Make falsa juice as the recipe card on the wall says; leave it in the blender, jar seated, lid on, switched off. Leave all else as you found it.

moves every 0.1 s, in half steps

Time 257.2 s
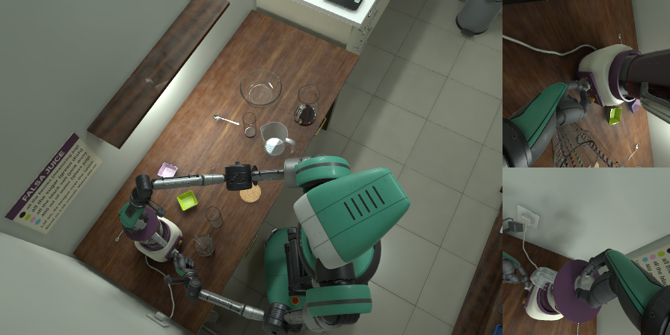C568 R383864341498600500429499430025t517522624i522559624m504566624r490544556l478542551e475841377 L415923324501524597555419519000t533422594i529390621m505460564r490462559l478463555e509884258

hold
hold
Li499500500
hold
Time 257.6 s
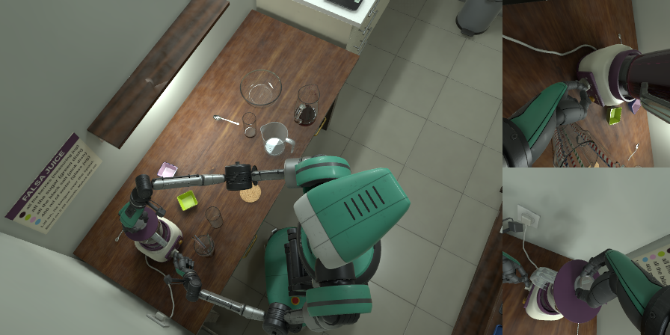C568 R383864341498600500429499430025t517522624i522559624m504566624r490544556l478542551e475841377 L415923324501524597555419519000t533422594i529390621m505460564r490462559l478463555e509884258

hold
Li498500501
hold
hold
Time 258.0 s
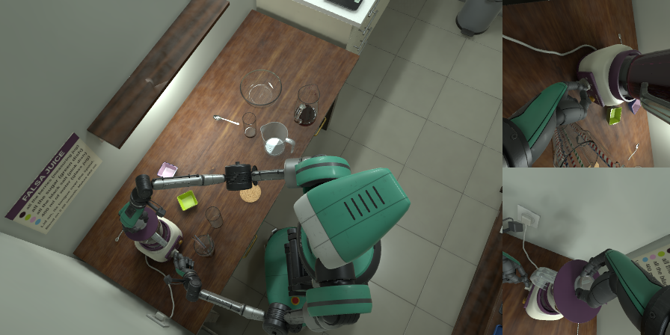C568 R383864341498600500429499430025t517522624i522558624m504566624r490544556l478542551e475841377 L415922324501524597555419519000t533422594i529390622m505460564r490462559l478463555e509884258

Li499499500
Li499498499
hold
hold
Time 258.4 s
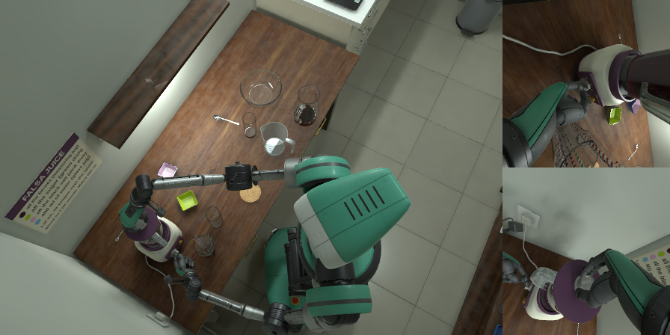C568 R383864341498600500429499430025t517522624i522558624m504566624r490544556l478542551e475841377 L415922324501524597555419519000t533422594i529390622m505460564r490462559l478463555e509884258

Li499499499
hold
Li499500500
Li498500500
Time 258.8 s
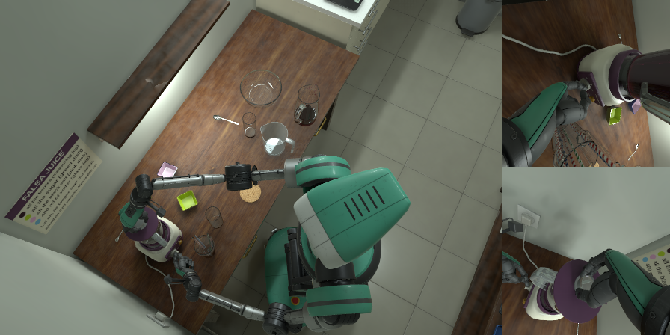C568 R383864341498600500429499430025t517522624i522558624m504566624r490544556l478542551e475841377 L415923324501524597555419519000t533422594i529390621m505460564r490462559l478463555e509884258

hold
hold
hold
hold
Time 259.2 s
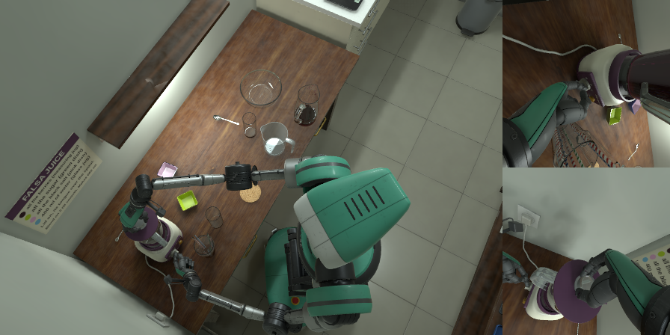C568 R383864341498600500429499430025t517522624i522558624m504566624r490544556l478542551e475841377 L415923324501524597555419519000t533422594i529390621m505460564r490462559l478463555e509884258

hold
hold
hold
hold
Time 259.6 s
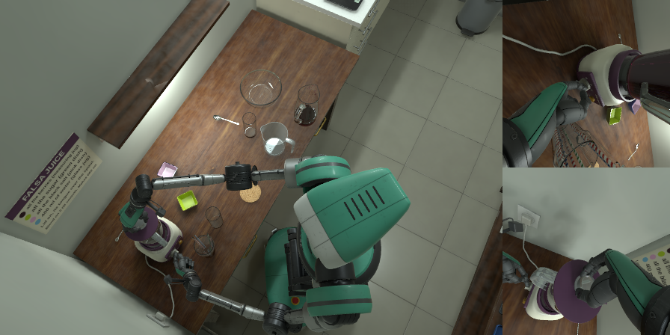C568 R383864341498600500429499430025t517522624i522558624m504566624r490544556l478542551e475841377 L415923324501524597555419519000t533422594i529390621m505460564r490462559l478463555e509884258

hold
hold
Li498500501
hold
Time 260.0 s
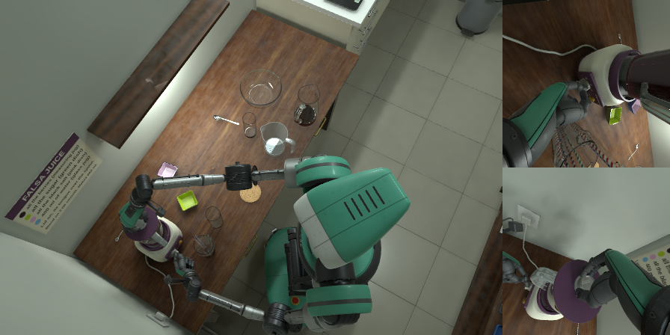C568 R383864341498600500429499430025t517522624i522558624m504566624r490544556l478542551e475841377 L415922324501524597555419519000t533422594i529390622m505460564r490462559l478463555e509884258

hold
Li499501500
hold
hold
